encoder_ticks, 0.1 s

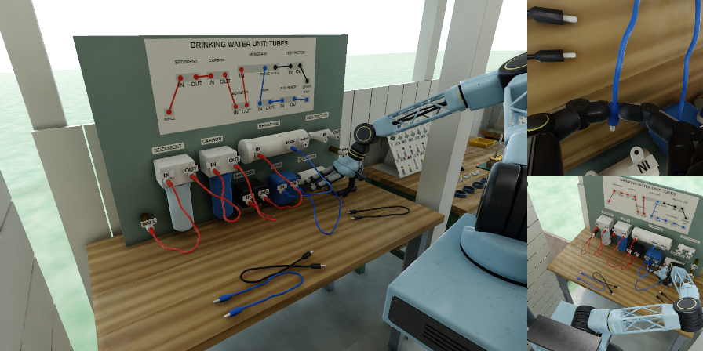R joints 79 68 65 106 -59 41 -55, 668 -287 75, 27 27 -92, 39 84 37, 8, tips 0 -18 157, 30 128 154, 0 13 159, -30 124 158. Torso joints 535. Base. Camera 8 627 636, 71 -58 -39, -64 -76 -3
2943,2825,2785,3258,1379,2520,1427,8,0,-18,157,30,128,154,0,13,159,-30,124,158,535,0,0,2048

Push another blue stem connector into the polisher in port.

2923,2914,2850,3154,1427,2645,1214,0,0,-2,148,30,130,152,0,-11,144,-30,124,158,535,0,0,2048
